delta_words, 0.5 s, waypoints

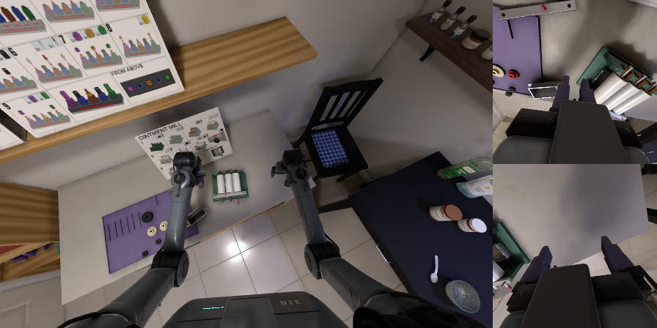R 189 822 265, 0 100 0, 100 0 6, 94. L -237 801 217, 1 99 -14, 90 5 43, 22. Base. Camera 939, 0 93 36, 100 0 0

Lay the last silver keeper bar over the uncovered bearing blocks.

R right 0 L left 106 down 30 away 49 tipnear 6 ccw 14 tipright 1 B500500500
